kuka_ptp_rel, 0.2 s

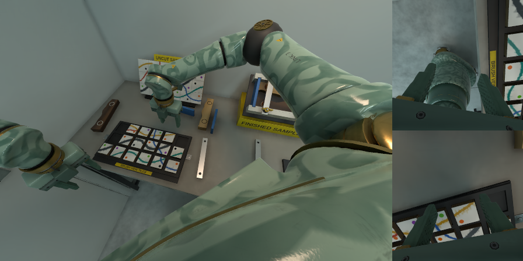R joints 98 27 -110 94 -113 83 -88, 484 -117 72, -1 1 -100, -76 -65 0, 64. L joints 87 51 -93 121 -131 102 62, 397 207 102, -1 0 -100, 40 -92 0, 64. Torso joints 358. Base. Head -30 55. Camera 122 -36 523, 49 -29 -82, -50 -86 0

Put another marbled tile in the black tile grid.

R: PTP_REL {A1 -0.04, A2 -0.08, A3 0.00, A4 -0.20, A5 0.06, A6 0.00, A7 -0.13}
L: PTP_REL {A1 -0.02, A2 -0.04, A3 -0.01, A4 -0.16, A5 0.04, A6 -0.03, A7 -0.10}
SET_base({forward -40.2, left -20.9, turn_left -3.68})
